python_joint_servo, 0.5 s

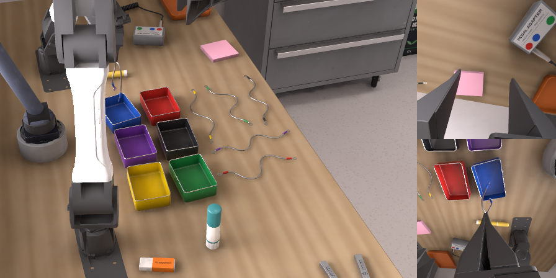R joints 75 25 63 84 92 -24, 176 50 169, 6 13 -99, -98 -15 -8, 0. L joints 0 28 72 82 88 0, 400 292 112, -4 -3 -100, 0 100 -3, 75. Camera -12 -1057 879, 26 72 -64, 95 -32 3
right.servo_j([1.313, 0.429, 1.096, 1.470, 1.598, -0.420])
right.gripper.move(0.000)
left.servo_j([0.007, 0.486, 1.264, 1.437, 1.539, 0.008])
left.gripper.move(0.075)

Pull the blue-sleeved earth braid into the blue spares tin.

right.servo_j([1.313, 0.429, 1.096, 1.475, 1.599, -0.422])
